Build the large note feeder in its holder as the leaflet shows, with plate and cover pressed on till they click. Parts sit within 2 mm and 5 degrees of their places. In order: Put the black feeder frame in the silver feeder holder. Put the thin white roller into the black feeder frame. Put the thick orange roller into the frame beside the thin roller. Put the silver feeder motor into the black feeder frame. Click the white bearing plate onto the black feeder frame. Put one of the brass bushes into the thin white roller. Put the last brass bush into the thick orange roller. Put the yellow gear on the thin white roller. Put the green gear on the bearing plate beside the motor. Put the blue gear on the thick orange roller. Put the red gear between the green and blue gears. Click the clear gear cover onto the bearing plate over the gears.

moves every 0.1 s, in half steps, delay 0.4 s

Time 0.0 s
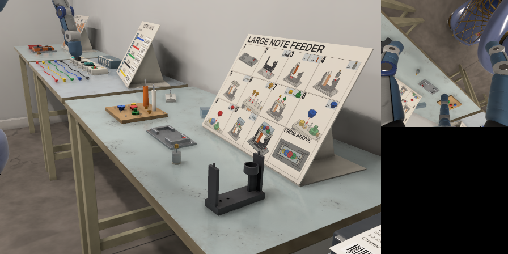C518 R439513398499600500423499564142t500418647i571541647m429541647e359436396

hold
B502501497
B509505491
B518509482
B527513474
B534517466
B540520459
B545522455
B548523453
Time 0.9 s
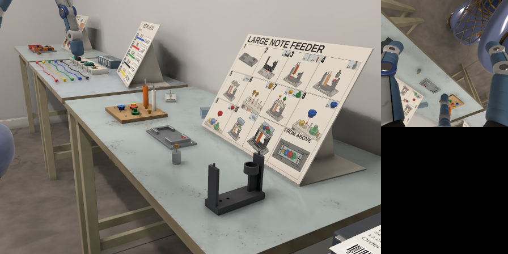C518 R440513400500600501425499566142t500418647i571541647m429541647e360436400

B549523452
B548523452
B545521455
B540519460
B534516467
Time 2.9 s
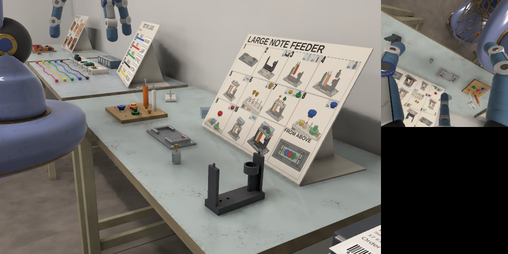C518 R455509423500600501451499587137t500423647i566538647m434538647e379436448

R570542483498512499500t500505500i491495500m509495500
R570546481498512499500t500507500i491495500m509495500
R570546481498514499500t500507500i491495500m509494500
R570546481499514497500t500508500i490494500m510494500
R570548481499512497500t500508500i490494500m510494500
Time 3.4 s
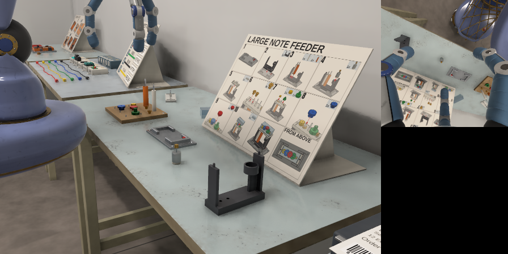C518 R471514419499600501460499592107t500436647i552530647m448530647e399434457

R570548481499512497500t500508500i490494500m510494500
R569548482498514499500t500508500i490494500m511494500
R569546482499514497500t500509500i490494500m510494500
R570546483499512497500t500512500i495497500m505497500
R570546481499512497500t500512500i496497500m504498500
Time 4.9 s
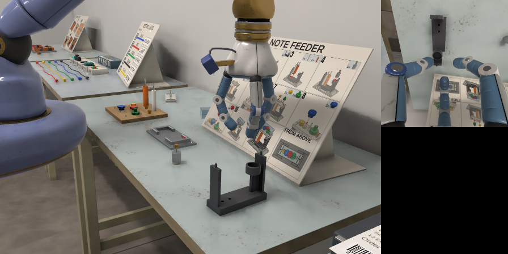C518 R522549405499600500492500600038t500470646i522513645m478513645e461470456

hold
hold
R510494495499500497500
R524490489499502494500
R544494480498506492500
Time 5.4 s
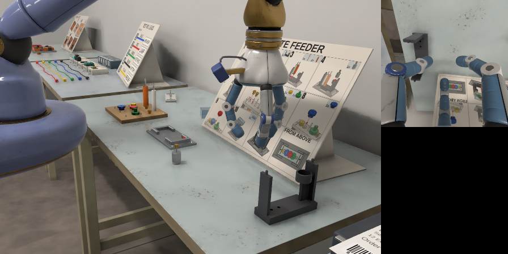C518 R527552404499600500495500600047t500469647i527516646m473516646e464475454

R559502474496508488500
R567506469496508488500
R563504469496508488500
R550504475498506489500
R536502485498504492500
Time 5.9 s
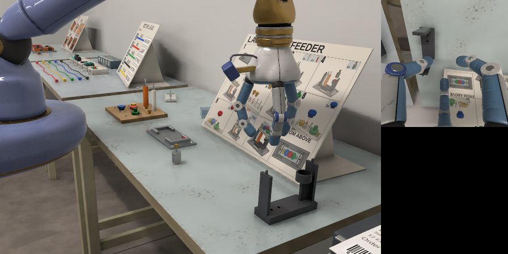C518 R534551401504600499498501600047t500469647i527516646m473516646e466478451

R519500493499502494500
hold
hold
hold
hold
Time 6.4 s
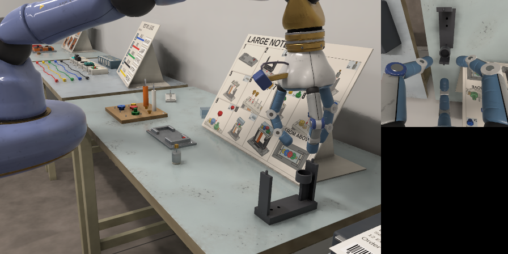C518 R547552395511599496504504600047t500469647i527516646m473516646e469491439

hold
R501508498
R501518498500502500500
R501520498
R500520500
R500524500
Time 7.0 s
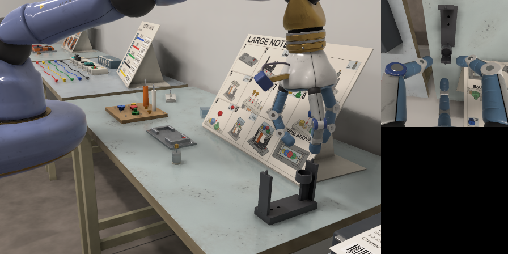C518 R547552395512599496504504600047t500469647i527516646m473516646e469492439

R500530500
R500532500
R500532500
R500532500
R500530500
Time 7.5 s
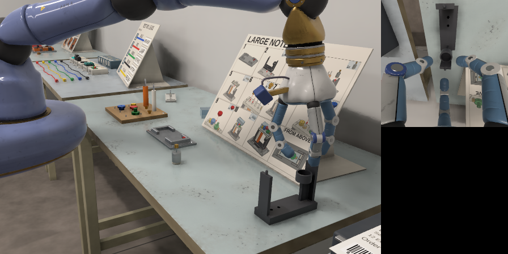C518 R547558395512599496505504600047t500469647i527516646m473516646e470493439

R500518500
hold
hold
hold
Rt500503500i498499500m502499500
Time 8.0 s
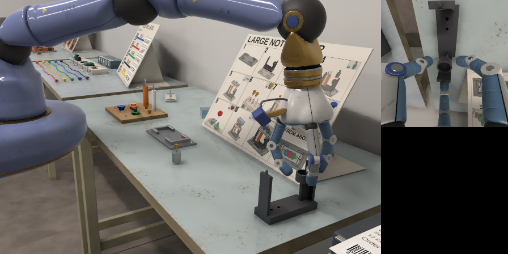C518 R547566395512599496505504600047t500469647i527516646m473516646e471495440

Rt500505500i496498500m504498500
hold
Rt500505500i496498500m504498500
Rt500505500i496498500m504498500
Rt500505500i496498500m504498500
Rt500505500i496498500m504498500
Rt500505500i496498500m504498500
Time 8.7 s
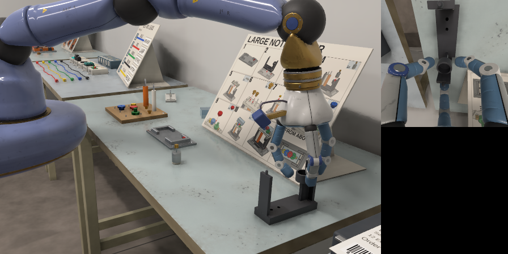C518 R547567395512599495505504600040t500473647i525514646m476514646e471496440

Rt500505500i496497500m504498500
Rt500501499i499499499m501499499
Rt500507497i491494496m508495496
Rt500513493i484490491m516490491
R500496500t500517492i480488489m520488489
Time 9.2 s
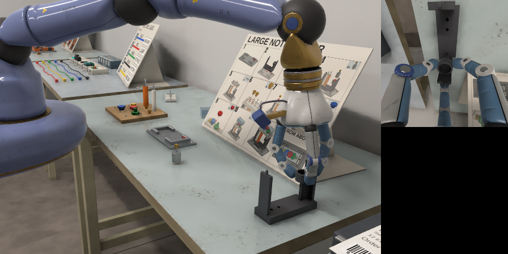C518 R547567395512599495505504600028t500480647i520512647m481511647e471496440

R500476500t500516492
R497456505500502500500m518490490
R481446526502514501500i481488489e490450541
R465448551502528501500e489426576
R450458575502540501500e478416600
R437468588502548504500e468420605
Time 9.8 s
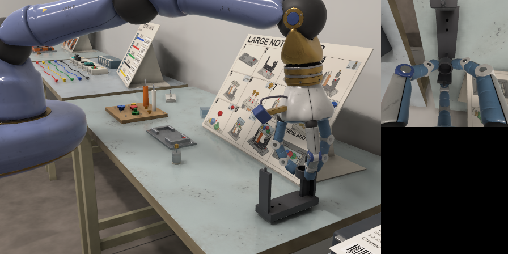C518 R547565395512599495505504600024t500481646i518511646m483510646e471495440

R431476596502552504500e461430605
R431480596502552504500e457442601
R433486597502552504500
R433490597501552506500
R431496596500554504500
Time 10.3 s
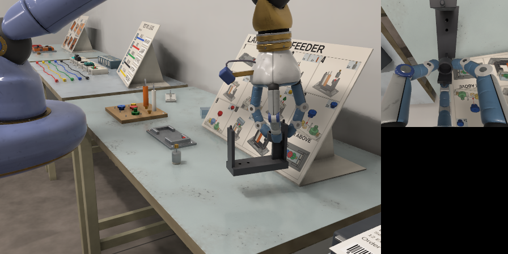C518 R537553409511599494532502595024t500481646i519511646m483510645e466477460

R430502598500554504500e446478587
R431508596501554503500e446488587
R433512597499552502500
R433516597498552503500
R434520595498552503500
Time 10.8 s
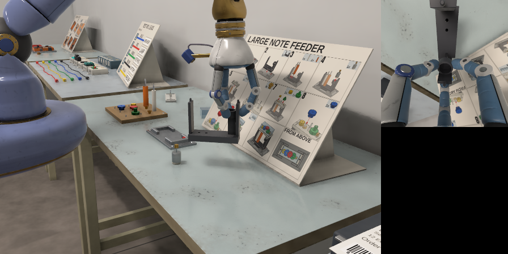C518 R519550434505599491572502570024t500481646i519511646m483510645e452463484

R436524592496550502500i481487489m517490491e442516575
R439526587497548501500e445522571
R452520571497538501500
R467514548499526502500
R482508524499514502500
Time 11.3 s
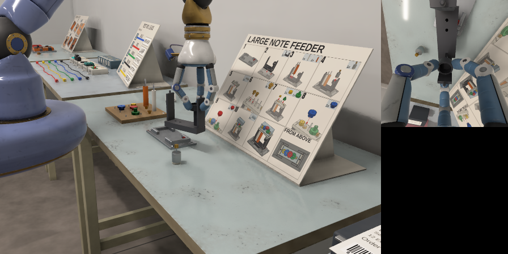C518 R501554460500599489596503528024t500481646i519511646m483510645e437461505

hold
R499498502502500501500
hold
hold
R497502498501502498500
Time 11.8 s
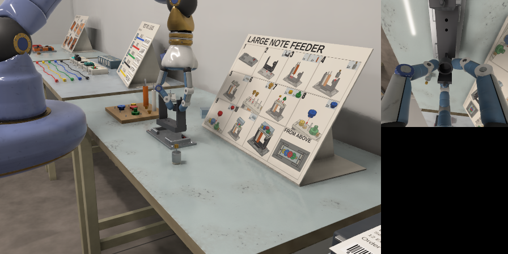C518 R490559475496599486600504498024t500481646i519511646m483510645e426464518

R494504494503504495500
R493504493503504495500
R492504495502502494500
R495504497
R497504498
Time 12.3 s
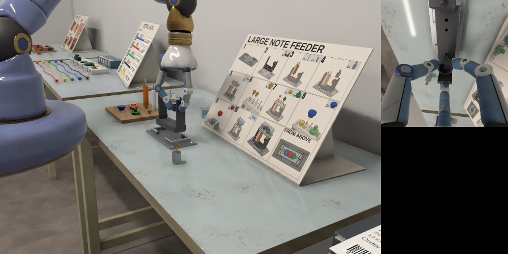C518 R489559475496599487600504498024t500481646i519511646m483510645e426464518

R500508500
R500512500
R500512500
R500510500502502501500
R500510500503502502500
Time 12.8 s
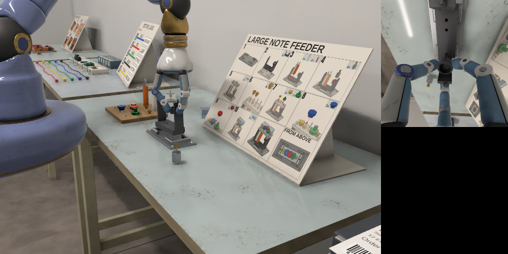C518 R488560474500599489600500496024t500481646i519511646m483510645e424462517

R501510498506500502500i481486488m516490491
R501510498506498502500
R502510497505500503500
R501506498503500502500
R501502498
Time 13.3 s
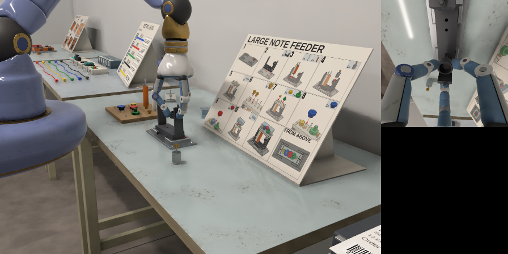C518 R488563474499599490600501495024t500481646i519511646m483510645e426463517

hold
hold
Rt500512495i485490492m512492494
R500500500t500504499i495496498m504497499
Rt500499500i501500500m499500500
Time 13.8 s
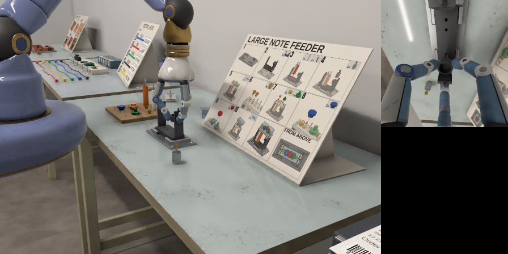C518 R488565474497600494600502496024t500481646i519511646m483510645e429463515

Rt500499500i501501500m499501500
Rt500498500i501501500m499501500
Rt500498500i501501500m498501500
Rt500493500i505502500m495503500
Rt500492500i507504500m493504500
Ri505503500
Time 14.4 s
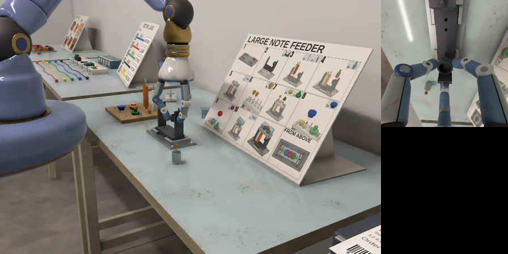C518 R488565474497600494600502496029t500479647i521512647m481511646e429463515

Ri502501500
hold
hold
R500478500e492496502
R500454500e481486500
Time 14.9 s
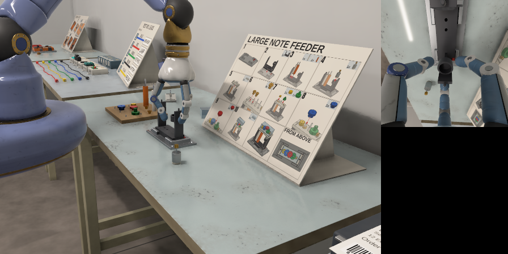C518 R488565474497600494600502496044t500470647i527515647m475515646e429463515

R497436505e470478495
R494430513e464476493
R488432537502498501500e452478500
R483440563502494501500e442482508
R476454585502492501500e436488514
R472466596503492499500e437494517
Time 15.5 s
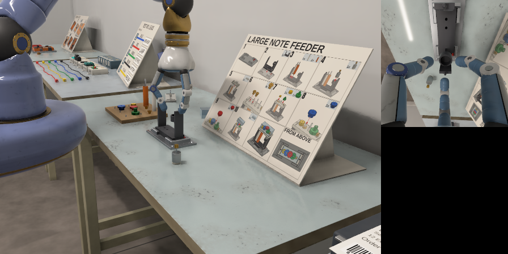C518 R488557474498600494600502496044t500470647i526515647m474515646e425460514

R470478602503492499500
R469486604504492500500
R471496605504492500500
R471502605504492500500e458514521
R471512605504492500500e462520526
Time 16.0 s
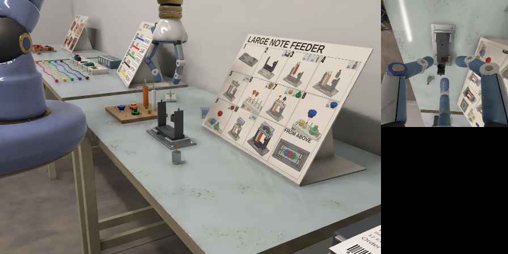C518 R484543489498600495600502500044t500470647i526515647m474515646e410456517

R472520603506492499500
R471526598504492500500
R473528590503492499500
R481524571503494499500e484522521
R486518548
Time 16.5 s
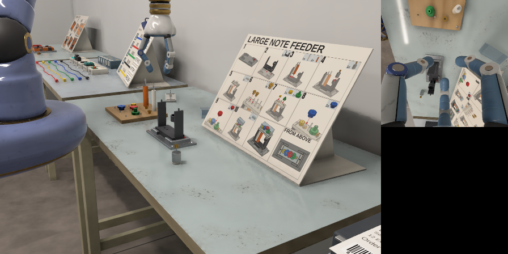C518 R475542520499600498600501508044t500470647i526515647m474515646e397459522

R494510525503498499500
hold
R500498500
hold
hold
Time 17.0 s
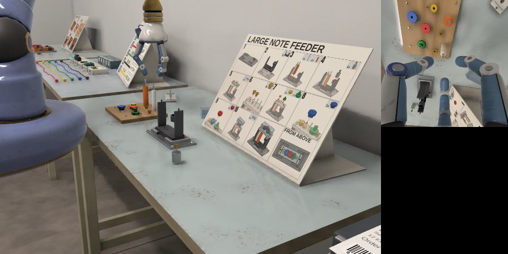C518 R469548540500600499599500514044t500470647i526515647m474515646e392464527

hold
hold
R503500499
hold
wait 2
R498502499t500506500i495497500m504497501
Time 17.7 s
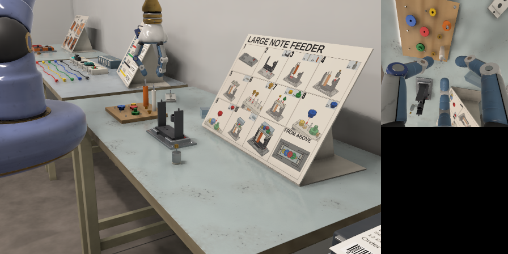C518 R469548541500600500599500514044t500470647i526515647m474515646e392464527

R498504496t500511500i490495500m509495501
R498504496t500506500i495498500m505497500
R499506497t500510496i487493494m512493494
R499506497t500502500i498499500m502498500
R498506496502500501500t500507498i491495497m509495497
R498504496t500516492i481488488m520488488
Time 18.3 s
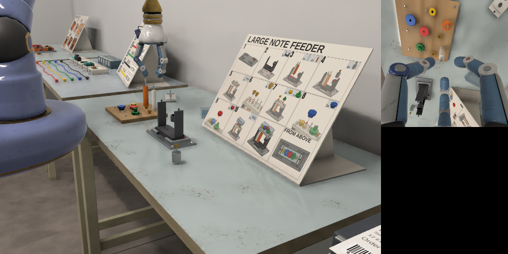C518 R469549541500600500599500514036t500475647i523513647m477514647e392464527

R498506496t500499501i502501501m499501501
R499506497i507504504m494504504
R499506497
R498506496i505503503
R498506496m498501501
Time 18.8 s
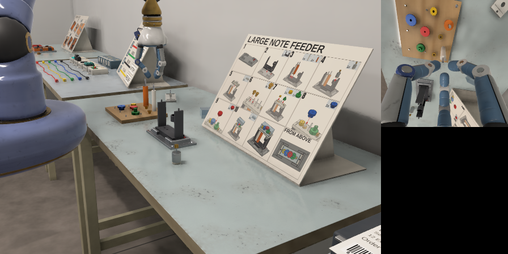C518 R469550540500600501599500514008t500487644i510506643m490506643e392464527

R498514499
R500524500
R501528498
R501524498
R500514500
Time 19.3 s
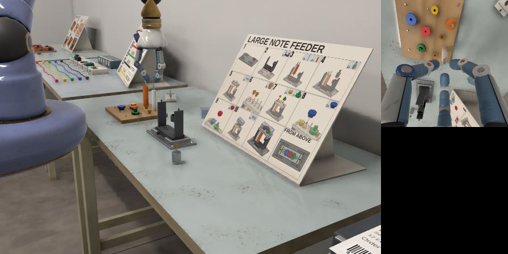C518 R468552539500600501599500514022t500481646i516509647m484510647e392464527

hold
hold
R500500500
Rt500503500i497499500m502498500
Rt500505500i496497500m504497500
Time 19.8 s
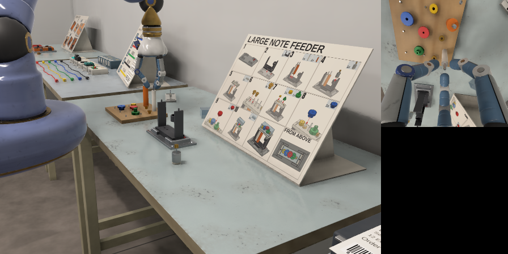C518 R468558539500600501599500514022t500481647i516509647m484510647e393466529

Ri495497500m505497500
Rt500505500i495497500m505497500
Rt500505500i495497500m505497500
Rt500505500i495497500m505497500
Rt500505500i495497500m505497500
Rt500505500i495497500m505497500
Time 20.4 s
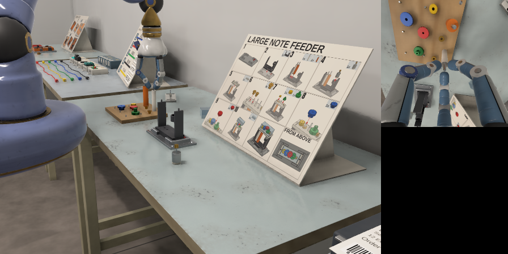C518 R468558539500600501599500514013t500486647i513507647m487507647e393466529

Rt500501500i498499499m503499499
Rt500504497i493496495m508496495
Rt500508494i488493491m513493491
Rt500511493i485492490m514492490
R500496500
R500478500t500510495e495498497
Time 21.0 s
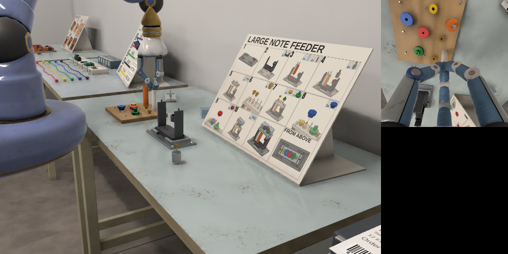C518 R468558539500600501599500514002t500491648i508504648m492504648e393466529

R499460497500498500500e492490490
R504448491500490500500e496480483
R510448480500480500500
R518468469499460502500
R524488456500444500500
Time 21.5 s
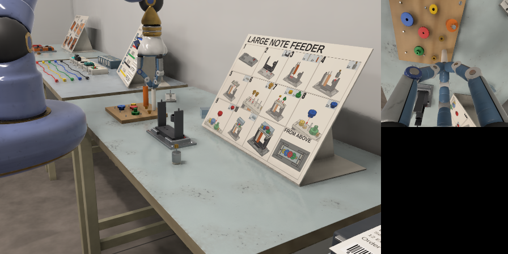C518 R468557540500600501599500514000t500492646i507504646m494503646e393466528

R528498449500436500500
R529498447498436499500e534476472
R528500449498436499500e533480474
R528500449498434499500e534480469
R527500446498434499500e533480467
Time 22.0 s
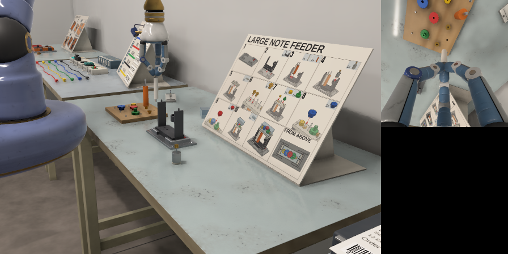C518 R471547534499600501593500536000t500492646i507504646m494503646e396459522

R526500448500436500500i487492492m512493492e533480467
R528498449500436500500
R528498449498434499500
R528498449498434499500
R528500449498436499500e531490470
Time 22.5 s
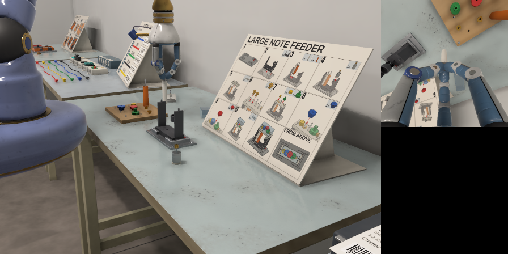C518 R479547519500600501552500586000t500492646i507504646m494503646e405452513

R529500447498436499500e529494473
R524500449498438499500e528494471
R508504450500446500500e516488468
R490508453500458500500
R474512462500476500500
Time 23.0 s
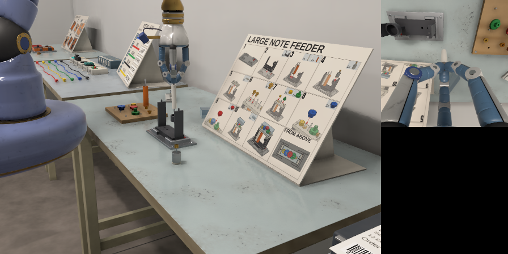C518 R486547506500600500494500600000t500492646i507504646m494503646e414448504

R464512475
R463512481
R466510483
R480506490
R493502496
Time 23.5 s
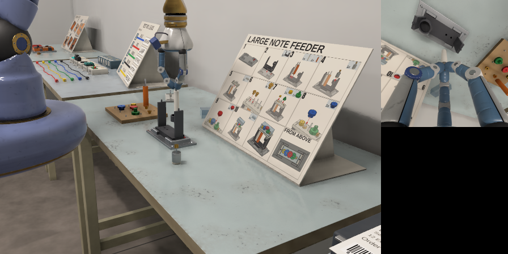C518 R487549493500600501453499588000t500492646i507504646m494503646e417445495

hold
hold
R496502502
R494504506
R495504504
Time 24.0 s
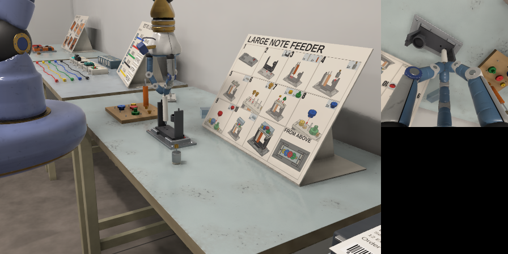C518 R480551490500600501453499588000t500492646i507504646m494503646e414442491

R499506502
R500508500
R500510500
R500510500
R500510500
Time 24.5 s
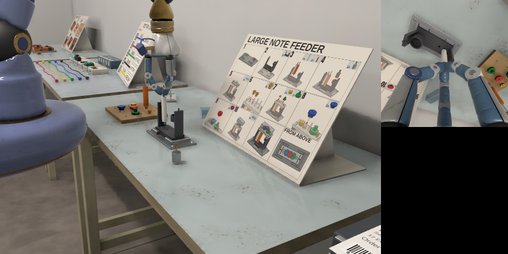C518 R479552490500600500453500588000t500492646i507504646m494503646e413442492

R501512498
R501512498
R500508500
Ri487491491m511492492
R500500500
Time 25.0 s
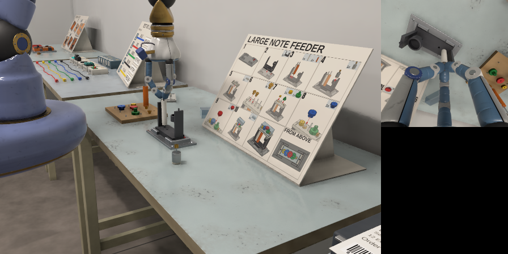C518 R479555490500600500453499588000t500492646i507504646m494503646e415443493

hold
Rt500508496i490494494m509495495
Rt500503498i497498498m503498498
Rt500499500i500501500m500501500
Rt500499500i501501500m499501500
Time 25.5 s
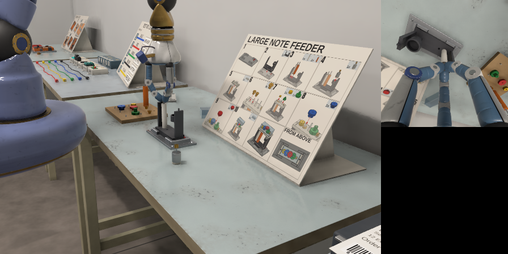C518 R479556490500600500453500588000t500492646i507503646m493503646e416443494

Rt500498500i502501500m499501500
Rt500498500m498501500
Rt500494500i505503500m494503500
Rt500494500i506504500m494504500
hold
Rm497502500
Ri501501500
hold
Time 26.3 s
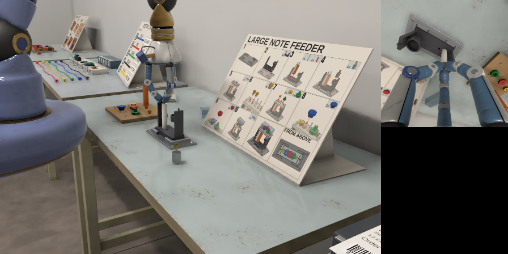C518 R479556490500600500453500588007t500488646i510505647m490505647e416443494

hold
R500478500e487496499
R500456504
R490444530
R483446556
R477456580500502500500
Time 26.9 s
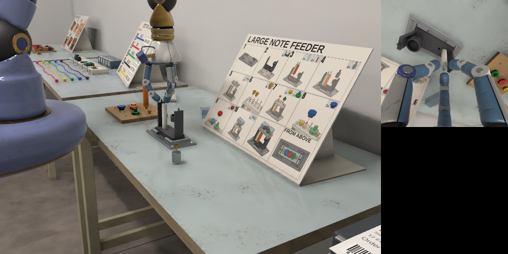C518 R479556490500600500453500588018t500483646i515508647m485508647e416443494

R473466594
R468476601e472504525
R470484602
R469494604502502501500
R470502602
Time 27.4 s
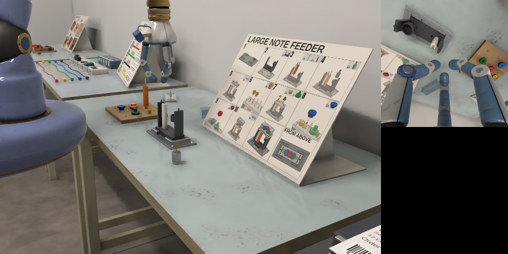C518 R476544501500600500453500588018t500483646i515508647m485508647e407440490

R470512602502502501500
R470520602e487530558
R472526596
R473528587
R480524568502502501500
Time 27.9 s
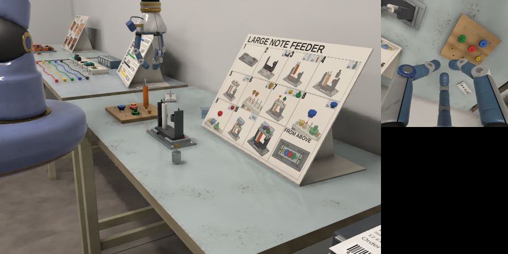C518 R468540528500600500454500589018t500483646i515508647m485508647e401442498

R487518546
R494510525
hold
hold
hold
